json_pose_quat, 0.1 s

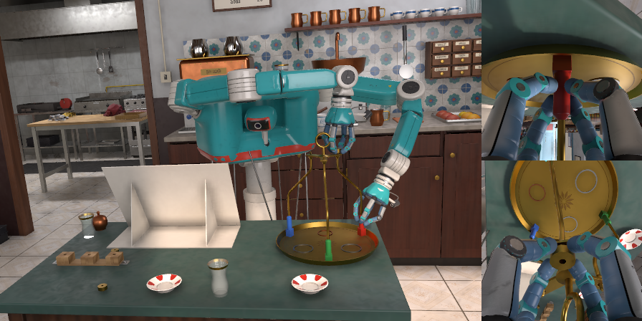R 416 87 295, -1 -11 -99, 56 -82 8, 21, tips 0 -16 122, 17 0 122, 0 18 122, -17 0 122. L 414 173 53, 1 -61 -79, 69 58 -44, 12, tips 0 13 123, 15 0 123, 0 -12 123, -12 0 123. Base. Camera 1558 -651 575, -91 34 -22, 36 93 -7
{"right": {"position": [0.416, 0.087, 0.295], "rotation": [0.050, 0.955, 0.293, -0.021], "gripper": 0.021, "thumb": [0.000, -0.016, 0.122], "index": [0.017, 0.000, 0.122], "middle": [0.000, 0.018, 0.122], "ring": [-0.017, 0.000, 0.122]}, "left": {"position": [0.414, 0.173, 0.053], "rotation": [0.125, 0.348, 0.880, -0.299], "gripper": 0.012, "thumb": [0.000, 0.013, 0.123], "index": [0.015, 0.000, 0.123], "middle": [0.000, -0.012, 0.123], "ring": [-0.012, 0.000, 0.123]}, "base": [0.000, 0.000, 0.000]}

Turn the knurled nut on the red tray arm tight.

{"right": {"position": [0.416, 0.087, 0.296], "rotation": [0.050, 0.945, 0.322, -0.019], "gripper": 0.026, "thumb": [0.000, -0.019, 0.123], "index": [0.019, 0.000, 0.123], "middle": [0.000, 0.022, 0.123], "ring": [-0.020, 0.000, 0.123]}, "left": {"position": [0.414, 0.174, 0.048], "rotation": [0.127, 0.348, 0.879, -0.301], "gripper": 0.000, "thumb": [0.002, -0.008, 0.110], "index": [-0.018, 0.004, 0.098], "middle": [0.006, 0.016, 0.102], "ring": [0.018, 0.004, 0.100]}}
